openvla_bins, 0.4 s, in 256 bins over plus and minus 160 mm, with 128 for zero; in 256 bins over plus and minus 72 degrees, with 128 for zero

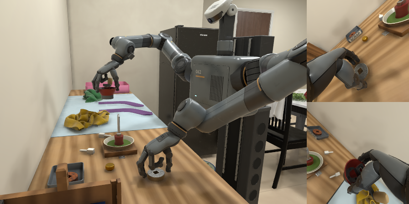R -220 -64 1062, -1 98 22, -89 9 -44, 80, tips 17 -3 124, 28 95 125, 6 91 125, -14 43 56. L 9 222 730, -1 98 21, 96 -5 29, 67, tips 17 -5 124, 27 -88 125, 6 -89 124, -13 -41 67. Base. Camera 1204, 1 -98 -22

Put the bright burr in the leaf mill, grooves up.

128 128 128 128 128 128 172 128 128 128 128 128 128 128 128 128 128 128 128 128 135 130 128 128 128 181 128 128 128 128 128 128 128 128 128 128 128 128 128 128 128
